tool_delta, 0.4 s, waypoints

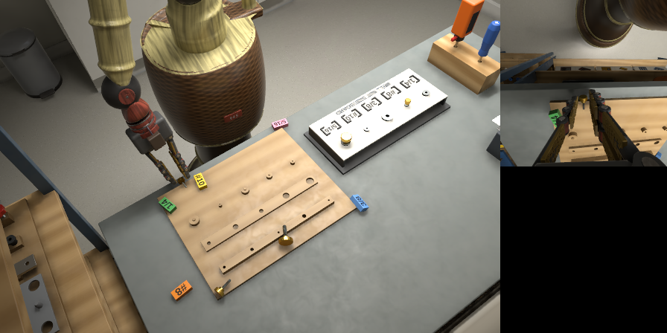R -275 853 597, 21 97 -14, 80 -9 59, 24. Base. Camera 891, -8 81 58, 100 9 0

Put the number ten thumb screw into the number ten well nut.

R503500512500500501500 B500500500
